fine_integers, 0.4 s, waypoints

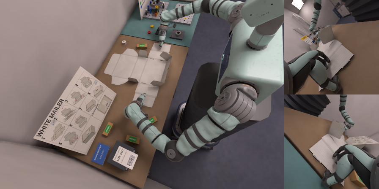R 471 -312 2, 5 16 -99, -5 99 16, 30, tips 13 10 91, 13 68 92, 5 37 62. L 452 188 2, 6 -16 -99, -3 99 -16, 30, tips 12 -10 91, 13 -68 92, 5 -36 63. Base. Camera 228 515 896, 25 -38 -89, -93 -34 -12
47147,-31159,200,-649,30761,2433,2969,1251,1021,9059,1285,6844,9165,525,3656,6248,45169,18841,208,-577,30739,-2470,2962,1233,-1017,9058,1278,-6844,9170,500,-3633,6267,0,0,0

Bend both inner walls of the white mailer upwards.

47172,-30196,-65,-654,30787,2433,2947,1302,994,9045,1260,6859,9238,526,3671,6318,45222,17976,-139,-582,30758,-2503,2932,1323,-1063,9038,1262,-6847,9163,501,-3692,6312,0,-1,0
